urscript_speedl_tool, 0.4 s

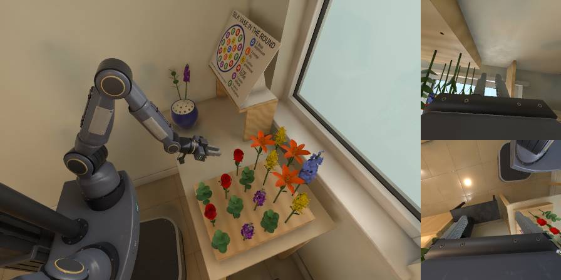R -156 398 -112, 0 100 0, -20 0 98, 110. L -10 732 527, 80 57 18, -26 7 96, 21. Base. Camera 806, -4 77 63, 100 6 0

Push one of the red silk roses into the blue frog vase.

speedl(in_tool([0.000, -0.001, 0.000, 0.00, 0.00, 0.00]), a=5) # right
rq_move(0) # right
speedl(in_tool([0.025, -0.169, 0.074, 0.36, -0.13, 0.40]), a=5) # left
rq_move(207) # left
set_base([0.000, 0.000, 0.000])
